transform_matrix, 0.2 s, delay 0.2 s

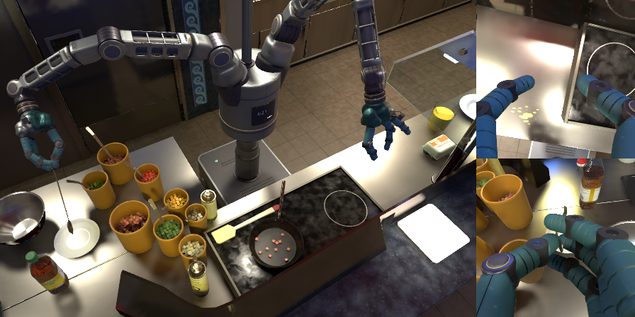R 154 -1061 1174, 84 0 -54, -6 -99 -9, 0, tips 0 -8 231, 37 -5 228, 0 16 235, -37 -5 228. L 759 234 1136, 47 3 -88, 20 -98 7, 70, tips 0 50 232, 37 -164 206, 0 -47 235, -37 -165 206. Camera 1389 -845 2359, -56 31 -77, 49 87 0
right matrix: 0.538 -0.060 0.841 0.154 -0.110 -0.994 -0.001 -1.061 0.836 -0.092 -0.541 1.174; gripper: 0.000; thumb: 0.000 -0.008 0.231; index: 0.037 -0.005 0.228; middle: 0.000 0.016 0.235; ring: -0.037 -0.005 0.228
left matrix: 0.862 0.197 0.468 0.759 0.208 -0.978 0.029 0.234 0.463 0.072 -0.883 1.136; gripper: 0.070; thumb: 0.000 0.050 0.232; index: 0.037 -0.164 0.206; middle: 0.000 -0.047 0.235; ring: -0.037 -0.165 0.206

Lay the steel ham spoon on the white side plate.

right matrix: 0.414 -0.052 0.909 0.138 -0.089 -0.996 -0.016 -1.058 0.906 -0.074 -0.417 1.097; thumb: 0.000 0.006 0.224; index: 0.037 -0.004 0.228; middle: 0.000 -0.017 0.219; ring: -0.037 -0.004 0.228
left matrix: 0.861 0.198 0.468 0.758 0.208 -0.978 0.029 0.234 0.464 0.072 -0.883 1.137; thumb: 0.000 0.051 0.232; index: 0.037 -0.164 0.207
